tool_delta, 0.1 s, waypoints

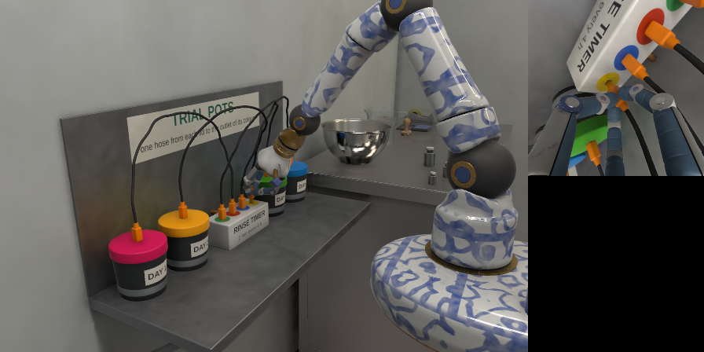R -35 380 1121, -51 80 33, -73 -60 32, 6, tips 0 -6 143, 13 4 146, -13 4 145. Base. Camera 484, -1 29 96, 100 2 0

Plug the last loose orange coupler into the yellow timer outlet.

R501496506499500500494t500507496i480492488m519492489 B500500500
